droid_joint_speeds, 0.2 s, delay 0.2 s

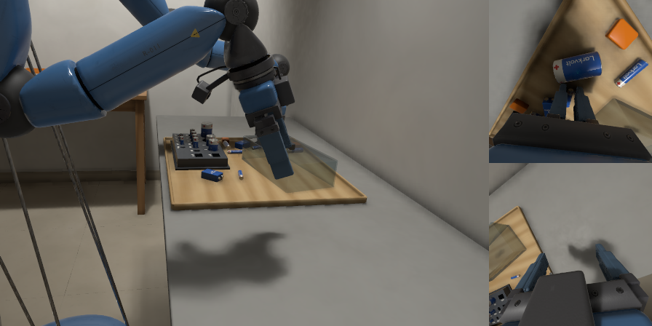R joints 1 -5 125 0 -96 18, 472 -221 938, 42 -1 -91, -29 -95 -12, 94. L joints 11 37 44 2 -89 -163, 597 311 803, -12 -6 -99, 49 -87 0, 18. Torso joints 713. Base. Camera 272 -781 1121, 23 92 -32, 97 -22 7

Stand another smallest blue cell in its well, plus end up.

[0.00, 0.00, 0.00, 0.00, 0.00, 0.00, 0.00, 0.00, 0.01, -0.04, 0.00, 0.02, 0.00, 1.00, 0.000, 0.000, 0.000, 0.00]
